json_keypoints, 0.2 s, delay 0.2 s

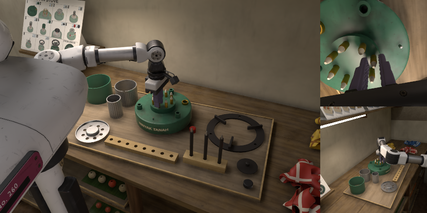R 720 -190 119, 0 1 -100, -97 22 1, 19. Base. Camera -163 -446 779, 77 22 -60, 23 -97 -5
{"arm": {"points": [720.5, -190.7, 238.6, 739.2, -194.4, 118.5, 700.8, -185.6, 118.7]}, "base": [0.0, 0.0, 0.000]}

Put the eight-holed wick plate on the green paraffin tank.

{"arm": {"points": [709.9, -165.0, 273.1, 728.8, -168.2, 153.1, 690.2, -160.7, 153.2]}, "base": [-0.1, 0.1, 0.000]}
